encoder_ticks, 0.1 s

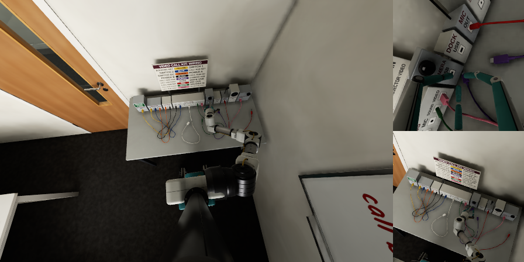R joints 43 36 -86 81 -11 -54 -78, 723 -229 45, 79 -17 -58, -57 12 -81, 32, tips 0 -23 200, 20 11 199, -19 11 200. Torso joints 483. Base. Camera 33 -15 1202, 36 -4 -93, -13 -99 0
2535,2463,1069,2964,1919,1432,1160,32,0,-23,200,20,11,199,-19,11,200,483,0,0,2048

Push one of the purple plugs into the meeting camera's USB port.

2526,2434,1068,2888,1896,1478,1183,32,0,-22,200,20,12,200,-19,11,200,483,0,0,2048
